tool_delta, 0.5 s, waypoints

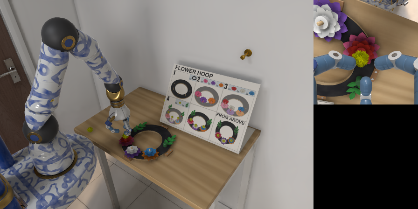R -212 709 860, -1 100 0, -62 -1 78, 30, tips 0 -24 132, 20 11 132, -19 11 132. Base. Camera 777, -5 56 83, 100 8 0

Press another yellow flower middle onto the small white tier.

R566669507501501565518t500492500i507505501m492505501 B500500500
